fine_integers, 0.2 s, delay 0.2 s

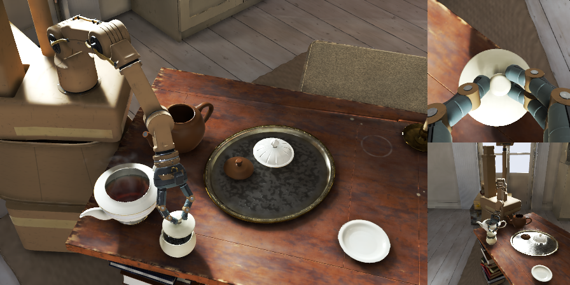R 371 -391 546, 23 -60 -77, -88 -46 9, 12, tips 0 -14 122, 10 12 123, -10 13 123. Camera 482 -1122 1543, -3 70 -71, 100 6 1
37143,-39075,54631,22576,-13103,7421,1211,0,-1384,12204,967,1233,12272,-967,1302,12333

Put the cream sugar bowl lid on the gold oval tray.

42449,-34136,54935,23651,-11554,7971,36,0,-365,11827,967,502,12022,-967,369,11996
